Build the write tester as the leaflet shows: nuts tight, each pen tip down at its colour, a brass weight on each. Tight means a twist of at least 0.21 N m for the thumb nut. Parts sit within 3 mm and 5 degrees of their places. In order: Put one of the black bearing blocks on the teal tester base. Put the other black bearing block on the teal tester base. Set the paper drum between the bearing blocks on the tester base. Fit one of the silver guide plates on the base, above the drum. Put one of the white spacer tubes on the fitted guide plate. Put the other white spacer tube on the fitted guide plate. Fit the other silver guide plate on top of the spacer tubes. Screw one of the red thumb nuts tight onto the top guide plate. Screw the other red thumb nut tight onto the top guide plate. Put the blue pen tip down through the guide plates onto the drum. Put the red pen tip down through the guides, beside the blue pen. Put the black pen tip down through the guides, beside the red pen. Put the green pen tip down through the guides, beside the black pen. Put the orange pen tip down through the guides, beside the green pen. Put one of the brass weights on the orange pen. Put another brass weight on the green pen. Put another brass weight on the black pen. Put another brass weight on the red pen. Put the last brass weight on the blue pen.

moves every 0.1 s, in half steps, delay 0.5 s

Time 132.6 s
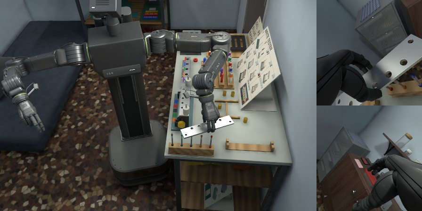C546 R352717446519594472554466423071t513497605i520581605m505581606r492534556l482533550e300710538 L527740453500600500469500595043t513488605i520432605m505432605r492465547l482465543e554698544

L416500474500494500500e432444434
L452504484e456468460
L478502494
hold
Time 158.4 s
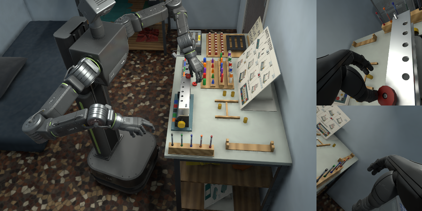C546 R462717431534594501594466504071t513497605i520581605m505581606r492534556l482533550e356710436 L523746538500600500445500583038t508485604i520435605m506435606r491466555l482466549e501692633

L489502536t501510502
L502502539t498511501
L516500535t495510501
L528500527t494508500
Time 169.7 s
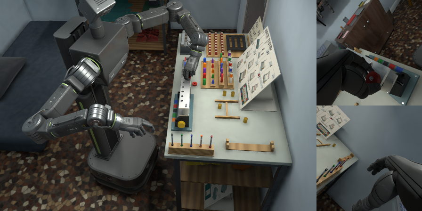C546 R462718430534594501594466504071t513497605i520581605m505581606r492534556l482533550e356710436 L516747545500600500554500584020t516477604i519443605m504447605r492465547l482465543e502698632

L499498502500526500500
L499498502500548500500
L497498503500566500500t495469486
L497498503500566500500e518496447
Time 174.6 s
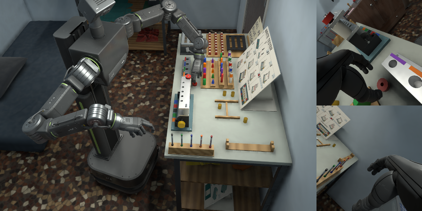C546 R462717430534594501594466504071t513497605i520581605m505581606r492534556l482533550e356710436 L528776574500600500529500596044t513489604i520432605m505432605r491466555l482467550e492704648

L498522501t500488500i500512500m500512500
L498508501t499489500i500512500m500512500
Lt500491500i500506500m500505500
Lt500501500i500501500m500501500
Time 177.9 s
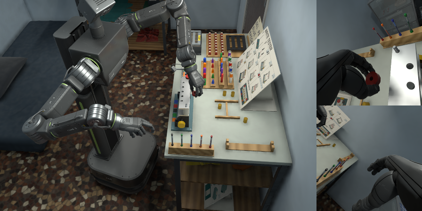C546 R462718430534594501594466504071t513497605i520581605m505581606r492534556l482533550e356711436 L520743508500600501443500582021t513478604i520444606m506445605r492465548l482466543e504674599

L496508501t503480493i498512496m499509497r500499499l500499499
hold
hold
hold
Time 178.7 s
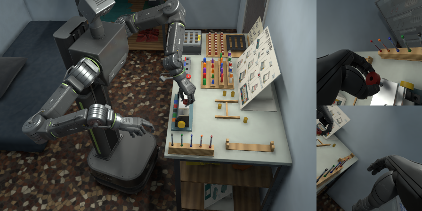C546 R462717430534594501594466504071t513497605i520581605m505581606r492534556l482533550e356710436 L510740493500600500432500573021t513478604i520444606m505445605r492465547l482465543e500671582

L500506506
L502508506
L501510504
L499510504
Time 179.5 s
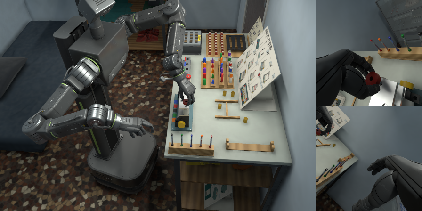C546 R462717430534594501594466504071t513497605i520581605m505581606r492534556l482533550e356710436 L510742494499600499431500572021t514478604i520444606m505445605r492464547l482465543e501671583

L499510502
L499510504t501480494m500508497r500499500
L499508504
hold
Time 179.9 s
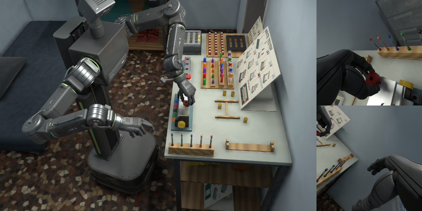C546 R462718430534594501594466504071t513497605i520581605m505581606r492534556l482533550e356710436 L510744494499600499431500572021t514478604i520444606m505445605r492464547l482465543e501672582

L499502502
hold
hold
L499500502502500499500t501490497i500506498m500504498
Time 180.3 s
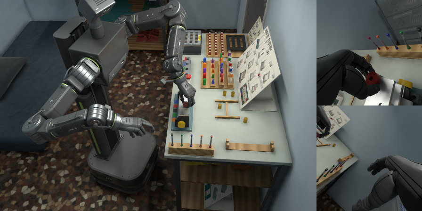C546 R462718430534594501594466504071t513497605i520581605m505581606r492534556l482533550e356710436 L510746494499600499431500572021t513478604i520444606m505445605r492464547l482465543e501674582

L500500500t500499500i500500501m500501500
L502500499t500501500i500499500m500499500
L501500498502500499500t500501500i499498500m500498500
L502500499t500501500i500498500m500497500
L501498498t500501500i500497500m500497500
L505498496t500507500i500492500m500491500r500502502l500501503
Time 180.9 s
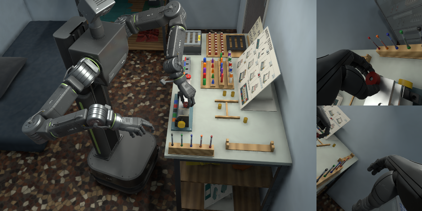C546 R462717430534594501594466504071t513497605i520581605m505581606r492534556l482533550e356710436 L510746494500600499431500572021t513478604i520444605m505445605r492464547l482465543e501674582

L510498493r500501503
L520498498t500506500r500502506l501502505
L528498503r500500504l500500503
L534498503t499500500m501500500r500500502l500500502e502504499
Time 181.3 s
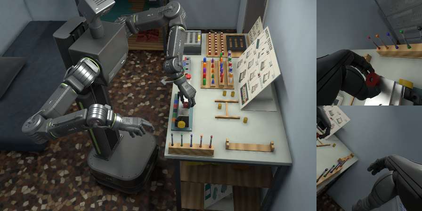C546 R462717430534594501594466504071t513497605i520581605m505581606r492534556l482533550e356710436 L510746493500600500431500572027t513482604i519442606m505443605r492464547l482465543e501674581

L534500497r500500502l500500501
L529500484t498494499l500500501
L520500474t499492499l500500501
L507498467t501490499r500500502l500500501
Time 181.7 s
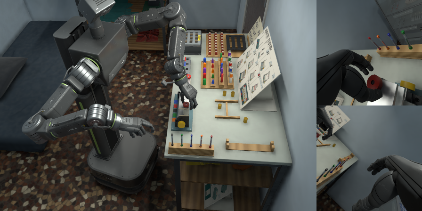C546 R462718430534594501594466504071t513497605i520581605m505581606r492534556l482533550e356710436 L512746492500600501431499572043t513490605i519434606m505435605r492465550l482466546e501675580

L493498467t503490500i501501500l501501502
L479498470t505492500
L467500480t507495501
L460500492t507500501
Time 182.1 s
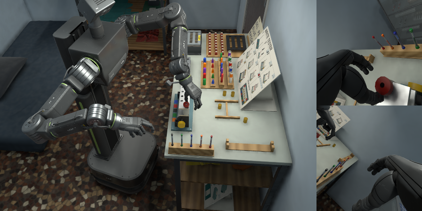C546 R462717431534594501594466504071t513497605i520581605m505581606r492534556l482533550e356710436 L517746492500600501431499572048t512495604i519434606m506435605r492466554l482466548e502676580

L460500507t507503501
L467500522t505507501e496484509
L476500532t503509501
L488500539t500511501
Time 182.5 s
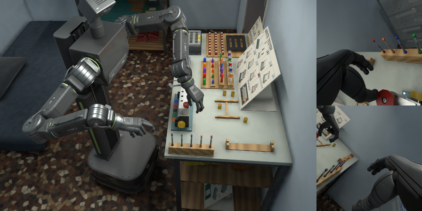C546 R462718430534594501594466504071t513497605i520581605m505581606r492534556l482533550e356710436 L518746486500600501431499572036t508483603i520434606m506435605r492466555l482467550e501677575

L503500541t497511501
L516500535t494510501e515512531
L528500527t493507501e518526528
L533500514t492503500
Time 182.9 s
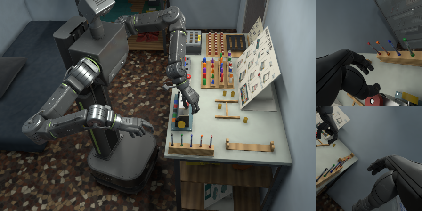C546 R462718430534594501594466504071t513497605i520581605m505581606r492534556l482533550e356710436 L513746485500600501431500572031t516478603i520435606m506435605r492466556l482467550e500676574

L535500501t491498500
L529500486t492494500
L520500476t494491500
L506498469t498491499
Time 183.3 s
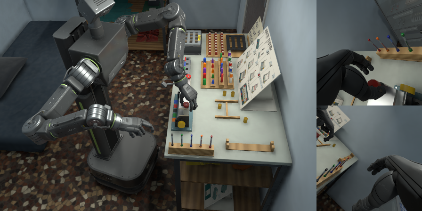C546 R462717430534594501594466504071t513497605i520581605m505581606r492534556l482533550e356711435 L512746491500600500431500572043t521490605i520435606m506435605r492466556l482467550e501675579

L493498469t501492499
L480498472t504493500
L469498479t506495500
L462500492t508498501
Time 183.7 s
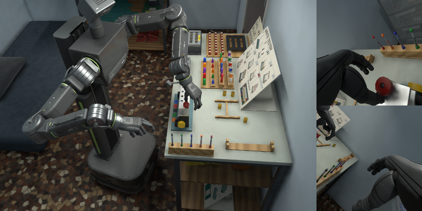C546 R462717431534594501594466504071t513497605i520581605m505581606r492534556l482533550e356710436 L517746491500600501431499572048t510495605i520435606m506435605r492466556l482467550e503678581

L460500505t509502501
L465500522t508506501
L474500534t505510501
L488500541t502511501e505488526
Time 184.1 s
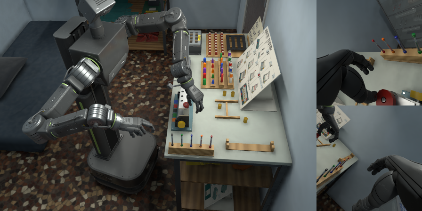C546 R462717430534594501594466504071t513497605i520581605m505581606r492534556l482533550e356711436 L518746486500600501431499572038t505486603i520435606m506435605r492466556l482467550e502680576

L503502541t498512501e506490528
L518502534t495510501
L528500527t494508500
L535500515t493503500
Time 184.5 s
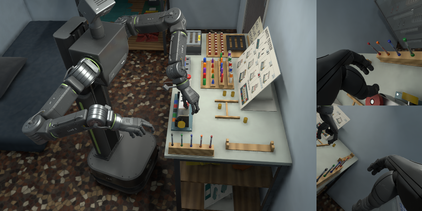C546 R462718430534594502594466504071t513497605i520581605m505581606r492534556l482533550e356711436 L513746485500600501431500572031t515478603i520435606m506435605r492466556l482467550e501679575

L535500501t492498500
L529498486t491494500
L520498476t493491500
L506500469t497489500
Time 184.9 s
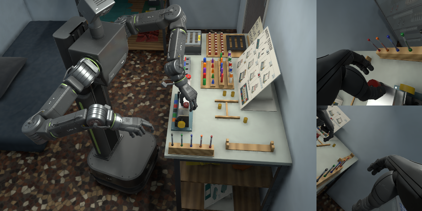C546 R462717430534594501594466504071t513497605i520581605m505581606r492534556l482533550e356710436 L512746491500600500431500572043t521490604i520435606m506435605r492466556l482467550e502677580

L493500469t501489500
L480498472t504490500
L469498479t507492500
L462500492t508497501
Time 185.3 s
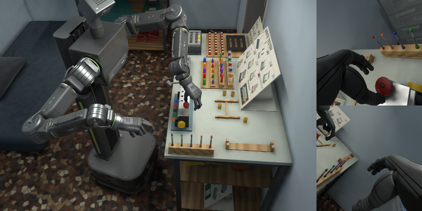C546 R462717431534594501594466504071t513497605i520581605m505581606r492534556l482533550e356710436 L517746491500600501431499572050t512497604i520435606m506435605r492466556l482467550e503679581

L460500507t509502501e495486495
L467500522t508506501
L476500534t506509501
L490502540t502511501
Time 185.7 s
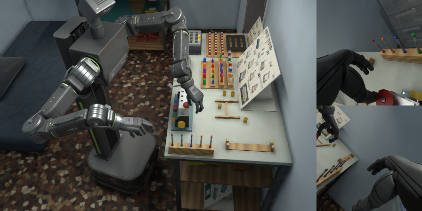C546 R462718430534594501594466504071t513497605i520581605m505581606r492534556l482533550e356710436 L518746486500600501431499573038t505485604i520435606m506435605r492466556l482467550e502680576

L503500541t498512501
L518500534t495511501
L528500527t494509501
L535500515t493504500
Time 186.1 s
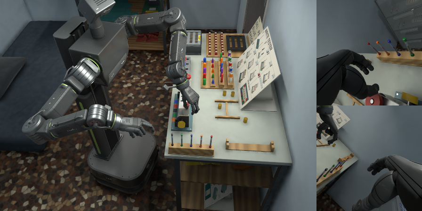C546 R462718430534594501594466504071t513497605i520581605m505581606r492534556l482533550e356710436 L512746485500600501431500573030t514477603i520435606m506435605r492466556l482467550e501678575

L536500502t492498500
L530500488t491494500
L520500476t492491500
L506500469t496489500
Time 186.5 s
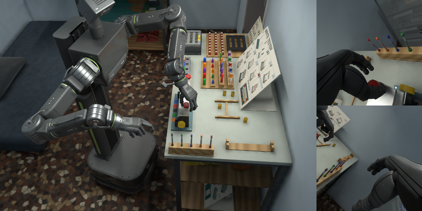C546 R462717430534594501594466504071t513497605i520581605m505581606r492534556l482533550e356710436 L512746490500600500431500572042t521489604i520435606m506435605r492466556l482467550e502677579

L493500467t500488499
L482498472t504489500e489500468
L469498479t507492500e489494474
L463498494t508497500
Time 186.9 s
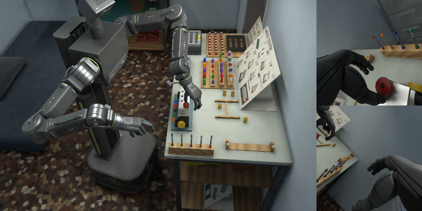C546 R462717431534594501594466504071t513497605i520581605m505581606r492534556l482533550e356710436 L517746492500600501431499572050t512498604i520435606m506435605r492466556l482467550e503679581

L460500507t509501501
L467500522t508505501
L474500534t506508502
L485502544t502511502
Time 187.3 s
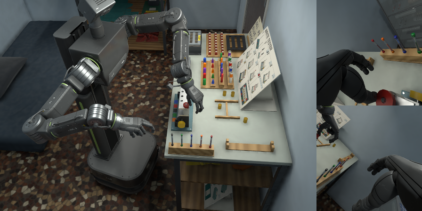C546 R462718430534594501594466504071t513497605i520581605m505581606r492534556l482533550e356710436 L518747486500600501431499573038t504485603i520435606m506435605r492466556l482467550e502680576

L493502550t498512501
L495502543t495511501
L495500533t494508500
Lt495502500
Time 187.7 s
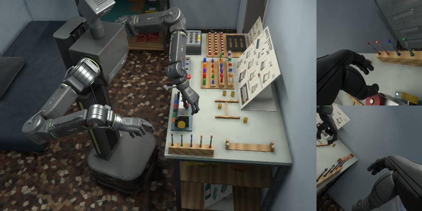C546 R462718430534594502594466504071t513497605i520581605m505581606r492534556l482533550e356711436 L512746485500600501431500573030t514477603i520435606m506435605r492466556l482467550e501678575

Lt497498500
Lt499496500
hold
Lt500498500
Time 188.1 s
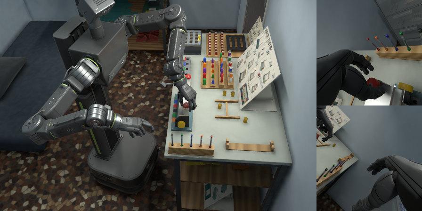C546 R462717430534594501594466504071t513497605i520581605m505581606r492534556l482533550e356710436 L511747492500600500431500572041t517488605i520435606m506435605r492466556l482467550e502677580

hold
hold
hold
hold
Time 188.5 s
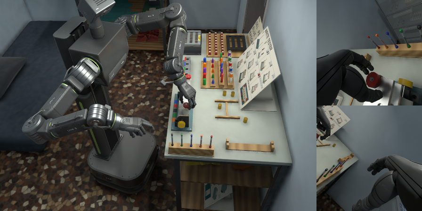C546 R462718430534594501594466504071t513497605i520581605m505581606r492534556l482533550e356711436 L510747494500600501431500572042t513489605i520435606m506435605r492466556l482467550e502677582

L497500505
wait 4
L505498496
L510500493
L522500496e498500494
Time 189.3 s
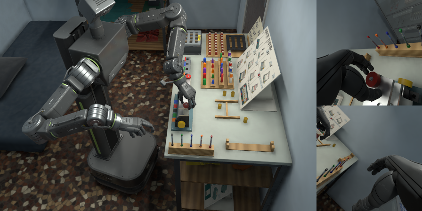C546 R462718430534594501594466504071t513497605i520581605m505581606r492534556l482533550e356711436 L510747494500600501431500572040t513487605i520435606m506435605r492466556l482467550e502677582

L532500504
L538498502
L538498496
L533498483t500497499
L523498471t500495499
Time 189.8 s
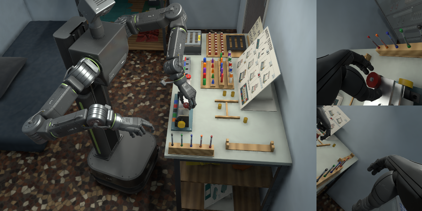C546 R462717430534594501594466504071t513497605i520581605m505581606r492534556l482533550e356711436 L511747493500600501431499572040t513487605i520435606m506435605r492466556l482467550e502677582

L507498465t501495499
L490498463
L477498469t503496500
L465498479t505498501
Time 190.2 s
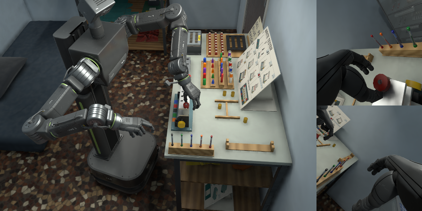C546 R462717430534594501594466504071t513497605i520581605m505581606r492534556l482533550e356710436 L516747493500600501431499572043t513491605i520435606m506435605r492466556l482467550e503678581

L459500493
L456500506t506504501e495488495
L463500523t505508501e498484509
L472500535t503511501
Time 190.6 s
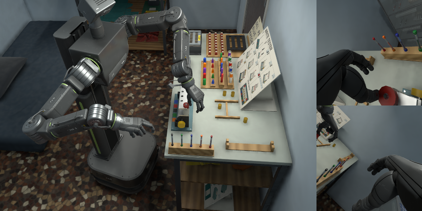C546 R462718430534594501594466504071t513497605i520581605m505581606r492534556l482533550e356711436 L519747488500600501431499572039t509486604i520435606m506435605r492466556l482467550e502680577

L488500545t500510501
L497500549t497508501
L499500540t497505500
L495500528500500500500t496501500
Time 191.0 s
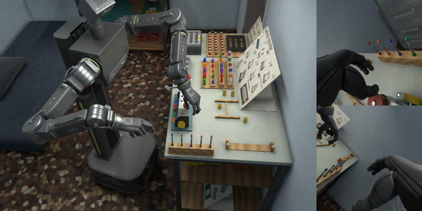C546 R462718430534594502594466504071t513497605i520581605m505581606r492534556l482533550e356711436 L514747485500600501431499572030t513478603i520435606m506435605r492466556l482467550e501679574

Lt497498500
Lt498496500
hold
hold
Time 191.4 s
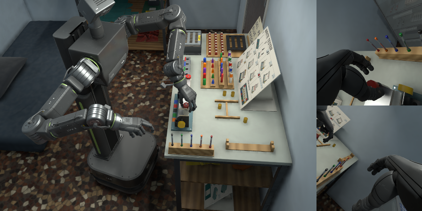C546 R462717430534594501594466504071t513497605i520581605m505581606r492534556l482533550e356710436 L510747491500600500431500572042t517489605i520435606m506435605r492466556l482467550e502677579

hold
Lt500495500i500507500m500505500
Lt500489500i500512500m500511500
Lt500488500i499512500m500512500
